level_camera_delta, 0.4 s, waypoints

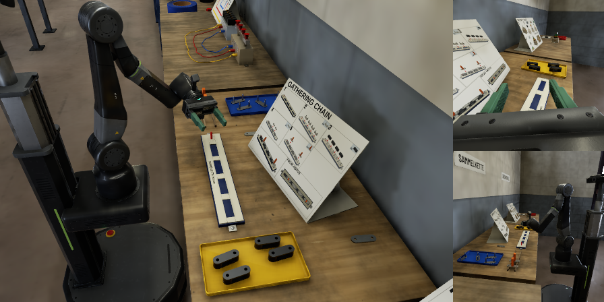R -42 610 942, 50 21 -84, -84 -11 -53, 72. Base. Camera 793, 0 61 79, 100 0 0

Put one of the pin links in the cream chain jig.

R541515590546516484500
